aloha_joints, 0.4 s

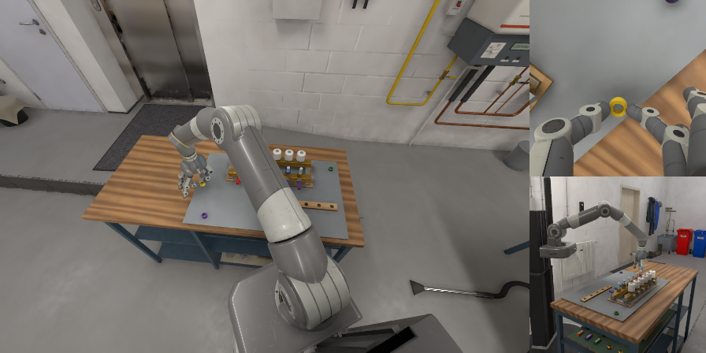R joints -4 59 21 73 -41 61 -87, 706 181 62, 1 -3 -100, -20 98 -3, 21, tips 0 -22 176, 30 98 175, 0 22 178, -30 98 175. Torso joints 838. Base. Head -22 51. Camera 11 128 862, 59 -24 -77, -38 -92 0
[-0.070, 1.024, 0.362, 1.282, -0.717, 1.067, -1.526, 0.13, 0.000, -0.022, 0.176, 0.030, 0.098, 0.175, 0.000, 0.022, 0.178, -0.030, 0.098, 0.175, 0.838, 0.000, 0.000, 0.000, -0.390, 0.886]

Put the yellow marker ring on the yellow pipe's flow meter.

[0.023, 0.930, 0.372, 1.395, -0.702, 1.045, -1.578, 0.04, 0.000, -0.017, 0.174, 0.030, 0.098, 0.176, 0.000, 0.014, 0.175, -0.030, 0.098, 0.176, 0.838, 0.000, 0.000, 0.000, -0.390, 0.886]
